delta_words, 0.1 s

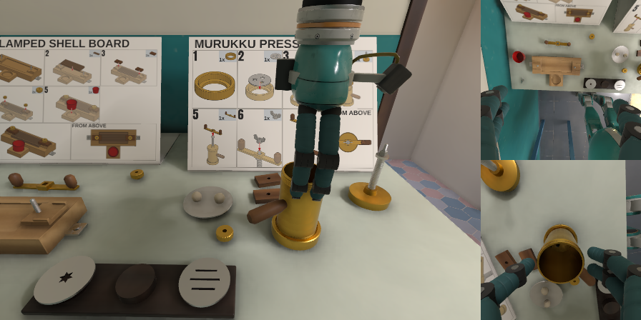R 84 152 252, 0 100 0, -16 0 -99, 65, tips 0 -42 145, 12 41 146, -12 41 146. L -367 -165 265, 0 100 0, 100 0 -2, 126, tips 0 75 145, 12 -74 147, -12 -74 147. Base. Head 1 29. Camera 265, 0 48 88, 100 0 0

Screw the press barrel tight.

R left 1 down 1 ccw 30 close 12t500505500i500490500m500489500 L right 0 B500500500
